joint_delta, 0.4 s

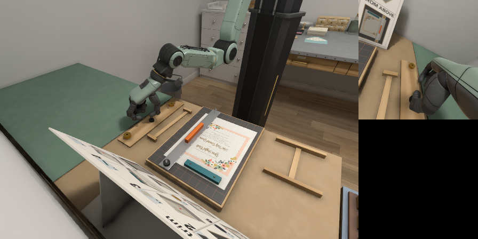R joints -19 12 95 -14 -70 20, 651 168 37, 6 -1 -100, 100 -2 6, 17, tips 22 31 128, 23 82 130, 8 53 89, -13 48 79. Torso joints 666. Base. Camera 749 752 476, -31 -72 -62, -91 41 -4

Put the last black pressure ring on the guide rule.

R507466546511487486499t499500500i500500500m500500500r500500500 B500500500
